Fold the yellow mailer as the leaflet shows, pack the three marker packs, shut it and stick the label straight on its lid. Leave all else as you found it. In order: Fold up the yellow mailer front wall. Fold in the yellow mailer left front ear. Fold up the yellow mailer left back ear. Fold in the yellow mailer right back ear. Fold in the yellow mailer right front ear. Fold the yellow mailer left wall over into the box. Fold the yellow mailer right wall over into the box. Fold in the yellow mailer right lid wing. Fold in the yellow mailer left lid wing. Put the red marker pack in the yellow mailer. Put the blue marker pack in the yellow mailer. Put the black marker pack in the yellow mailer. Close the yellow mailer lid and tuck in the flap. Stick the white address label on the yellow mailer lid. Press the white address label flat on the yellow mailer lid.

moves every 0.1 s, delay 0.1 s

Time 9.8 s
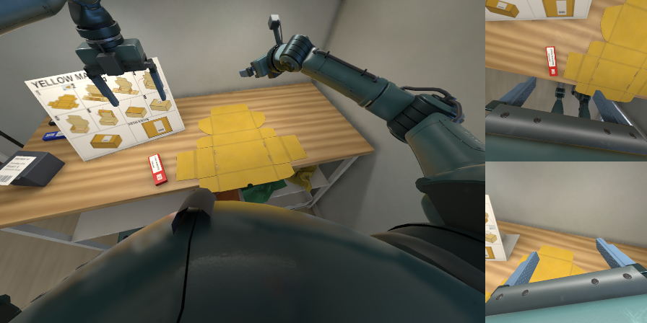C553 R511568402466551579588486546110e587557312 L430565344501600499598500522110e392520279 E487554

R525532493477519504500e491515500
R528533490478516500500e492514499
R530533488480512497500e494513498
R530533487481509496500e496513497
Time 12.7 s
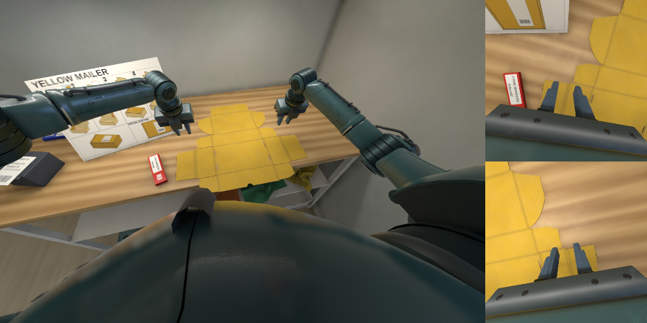C553 R541618385494596527598500521020e582576305 L443616362495597525598500521021e404545289 E487554

R500503499 L502508503
L500501501
hold
R500499500500500500494 L500499500500500500494
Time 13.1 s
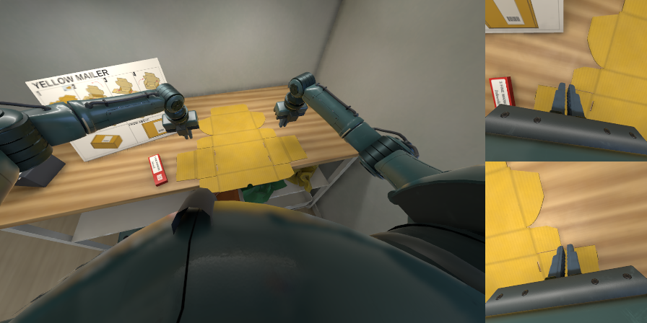C553 R541619384494596527598500521006e582577305 L444619364494596527598500521006e405546290 E487554

hold
L500500500
hold
hold
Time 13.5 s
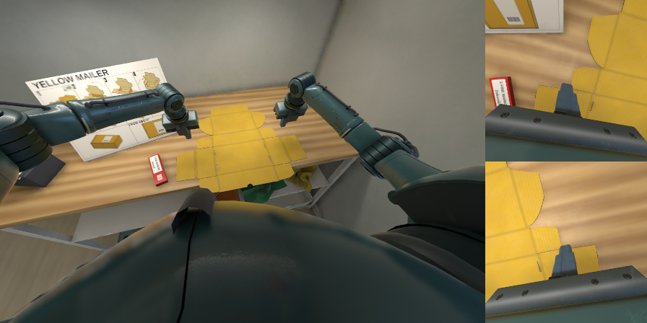C553 R541619384494596527598500521000e582577305 L444619364494596527598500521000e405546290 E487554

hold
Le499506499
Le498515497
L500500500e498524494
Le500528493
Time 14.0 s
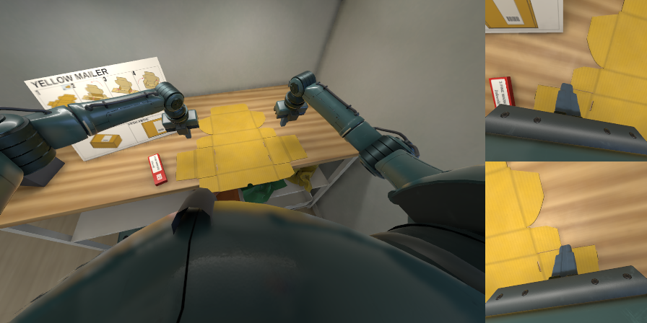C553 R541618384494596527598500521000e582576305 L444618364494596527598500521000e405551288 E487554

L499500501501500500500e502526494
R500501500 Le503524494
Le506526494
Le509527494
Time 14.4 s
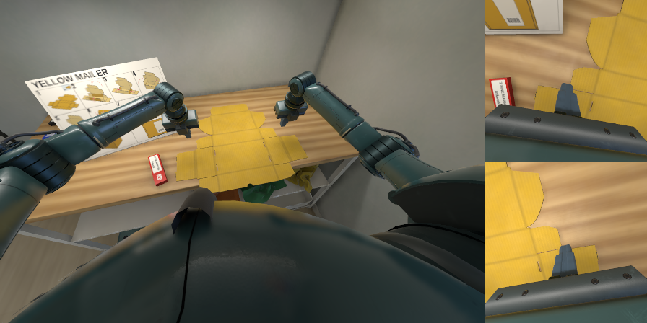C553 R541619384494596527598500521000e582576305 L444619364495596527598500521000e406563286 E487554

L500500500e511525494
Le512523494
Le514522495
L500500501e516522495
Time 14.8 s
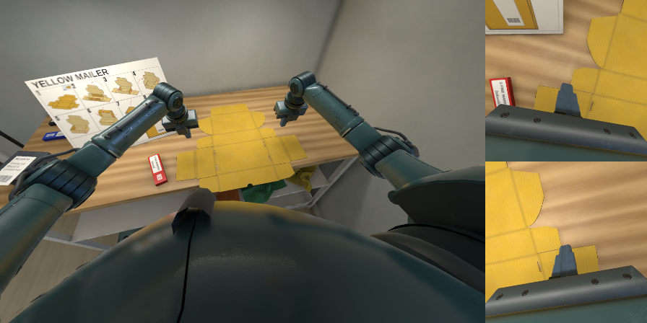C553 R541619384494596527598500521000e582576305 L444619364495596527598500521000e411573283 E487554

Le518521495
L499500500e519519495
Le517515495
hold
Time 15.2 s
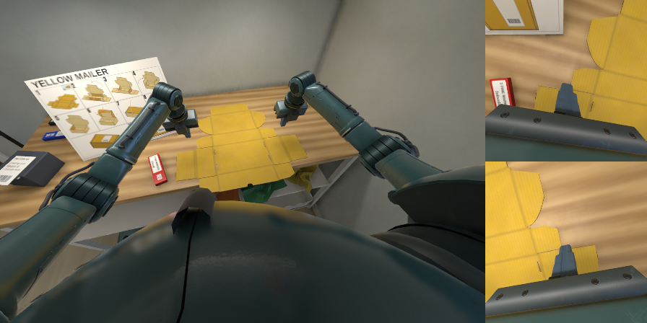C553 R541618384494596527598500521000e582576305 L444619364495596527598500520000e419581281 E487554

hold
hold
R500501500 L500500500
R500504500e500504500 L500504500e501505500
R500509500e500509500 L500509500e501510500
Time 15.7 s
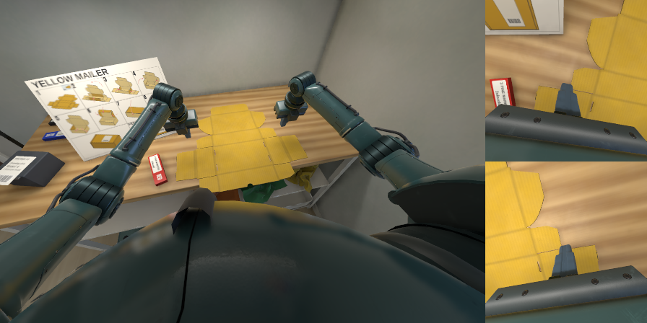C553 R541619385494596527598500521000e582577305 L444619364495596527598500520000e420582281 E487554

R500510500e500510500 L500511500e501511500
R500506500e500506500 Le500506500
hold
hold
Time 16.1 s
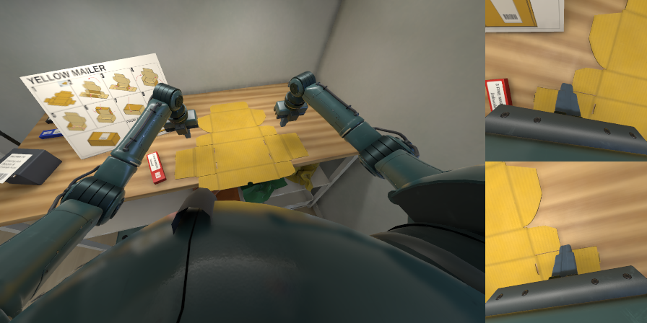C553 R541619384494596527598500521000e582576305 L444619364495596527598500520000e420582281 E487554

hold
L500501500
R500501500 L500502500
R501511502 L501512500
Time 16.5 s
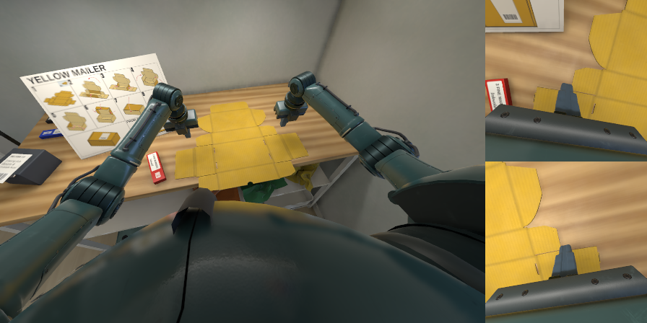C553 R541619384494596527598500521000e582577305 L444619364495596527598500520000e420582281 E487554

R501524504 L501525499
R501528504 L501530499500499500500
R500524503 L500527500
R500516502 L501519500500500500500
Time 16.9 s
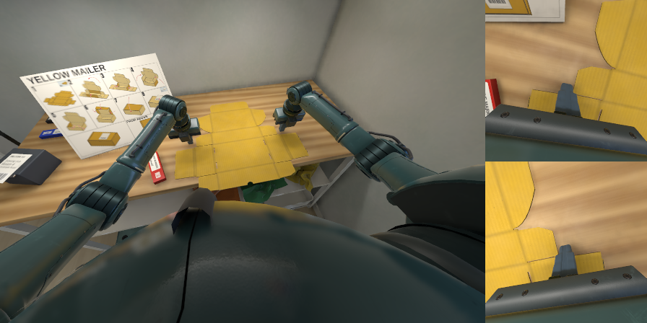C553 R542629386494596527598500521000e580579304 L444630364494596527598500521000e422585279 E487554

R500511501 L500514500
R500509500 L500508500
hold
hold
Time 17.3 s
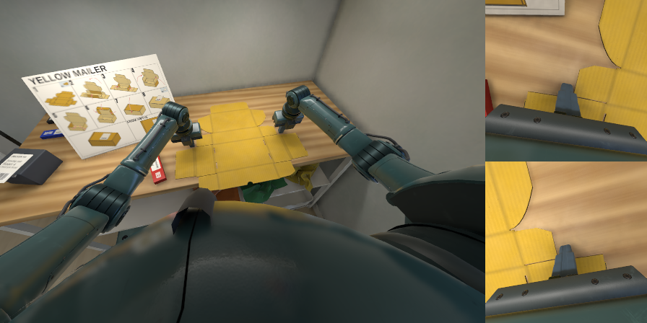C553 R542630387494596528598500521000e579580305 L444632364494596527598500521000e422586279 E487554

R501506497 L500505497
R502503492 L501503493
R504501482 L503503483
R506501473 L505502473
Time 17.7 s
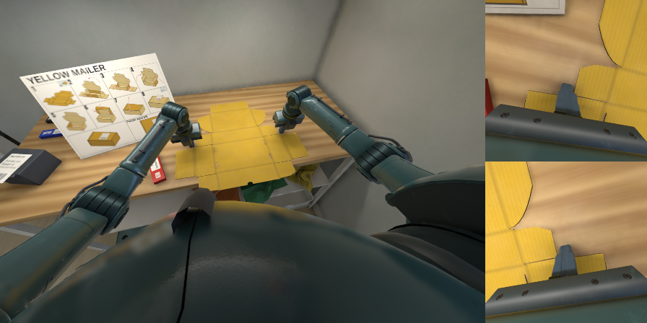C554 R542630383494596528598500521000e583580302 L445632361494596528598500521000e421588276 E487554

R507501470 L506502469
R506501470499501500500 L506503471
R506501470 L506503470
R506501472 L506503470498501500500
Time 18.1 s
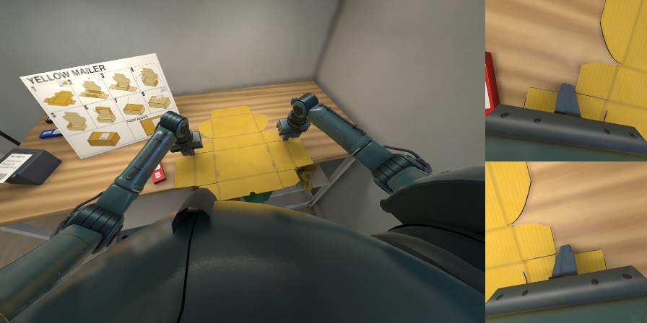C553 R545630371494596528598500520000e592583294 L447632349494596528598500521000e417594268 E487554

R505502480 L504504478
R502503489 L503505488
R501503495 L501505494
hold
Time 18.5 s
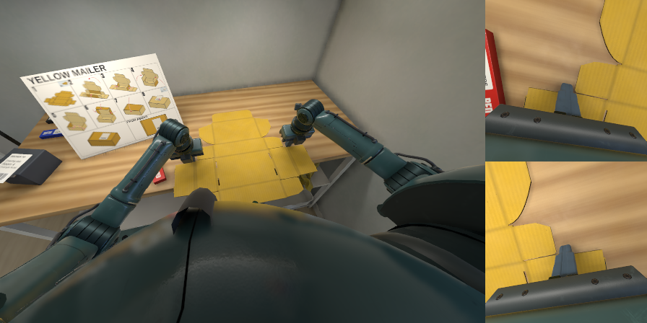C553 R546630365494596528598500520000e596583291 L449632343494596528598500520000e416596264 E487554

hold
R499491492499502502500 L510493495498501496500e499498503
R497481484499505506500 L521483494498502492500
R494482477500508510500e517495486 L533482496500503488500
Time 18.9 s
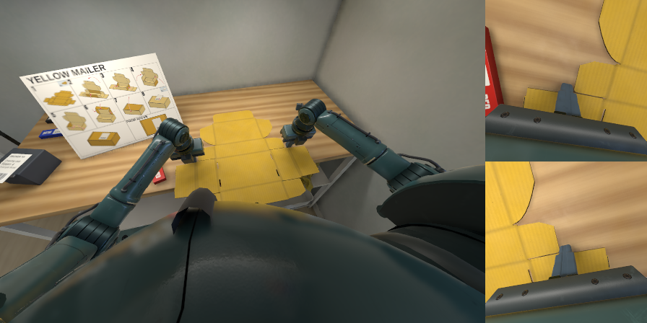C553 R545625360490596528599506515000e598582289 L455627342503596527598492518000e416596265 E487554

R492492470499511513500 L541492496500504484500
R491498467499512515500 L546497495500504482500
R491498467499512515500 L546497495500504481500
R491498467499511514500 L546496495501505481500
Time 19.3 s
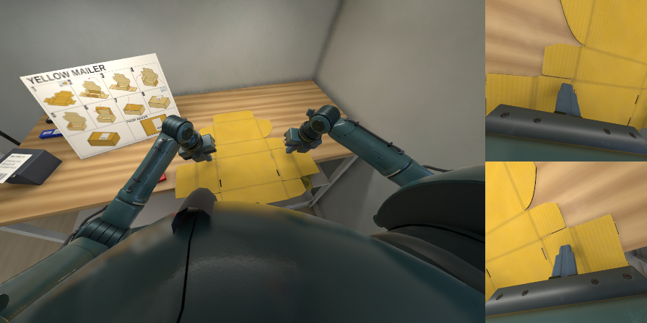C553 R542624347476593529597525499000e607582278 L472626340526593526594469514000e423599264 E487554

R491498468499511514500 L544497495501505483500
R491498468499511515500 L542502496500504486500
R491497468499511515500 L537508498500502489500
R492497468498511514500 L527513499501501494500
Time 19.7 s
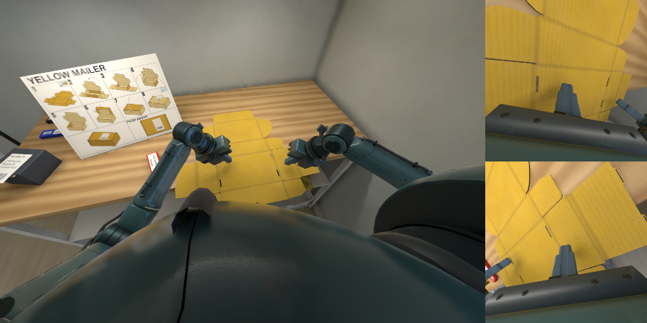C553 R538622333461586533587546483000e614579264 L490626338547585525586450509000e430602261 E487554

R492498467498512514500 L516517500
R492498467499512515500 L506518501
R491498468499511515500 L501515501500500500500
R491499469499511514500 L500516500
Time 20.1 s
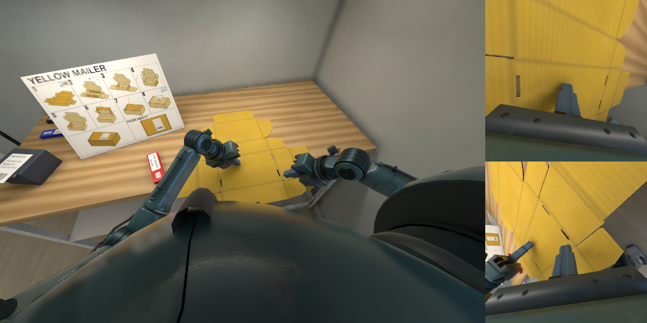C553 R534621318448575541569565467000e619577248 L494631339550583526585447507000e433603261 E487554

R492501470499511514500
R490505470499510512500
R487512469499507509500
R482521469499504505500
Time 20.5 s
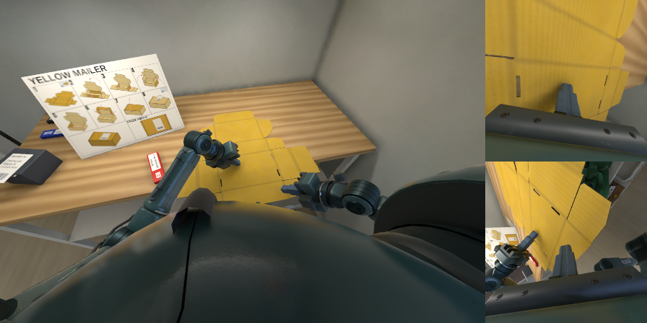C553 R530623306443567547553574459000e614579227 L494631339550583526584447507000e433603261 E487554

R479530470
R483539481
R490543495
R494533512
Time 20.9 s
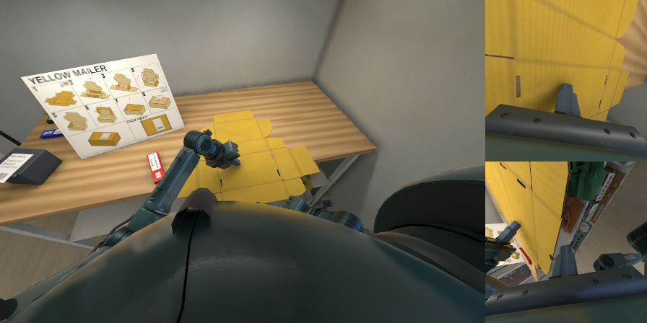C553 R523639297442567547552575458000e604586217 L494631339550583526584447507000e433603261 E487554

R495516523
R496497522499499499500
R498483514
R500473507499498498500
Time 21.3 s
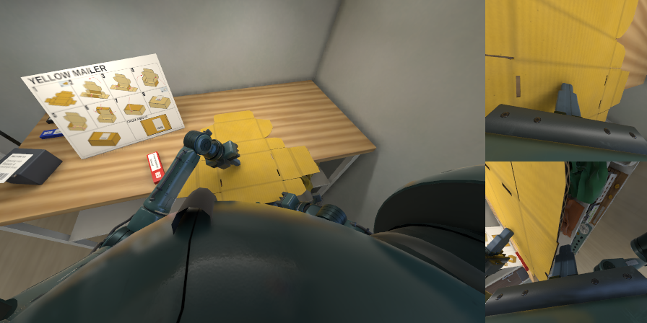C553 R521639304443568546553574458000e603591224 L494631339550583526584447507000e433603261 E487554

R500468506498498498500
R498468509498498498500
R497469514498497498500
R497471519498497497500
